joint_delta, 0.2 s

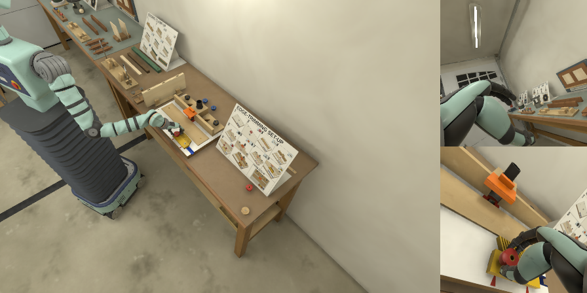R joints -15 24 37 87 41 -62 23, 243 -628 65, 0 0 -100, 72 -70 0, 28, tips 13 23 104, 21 64 105, 5 65 105. L joints -30 18 46 105 102 -23 -35, 251 618 253, 78 14 -61, -46 -54 -71, 60, tips 12 -3 104, 18 -76 105, 4 -76 105. Torso joints 408. Base. Camera -479 -1295 1182, 54 28 -80, 46 -89 0

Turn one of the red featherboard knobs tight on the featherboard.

R513479513512455479551485t504534484i497482495m500482494 L500500500499500500500501t500500500i500500500m500499500 B500500500
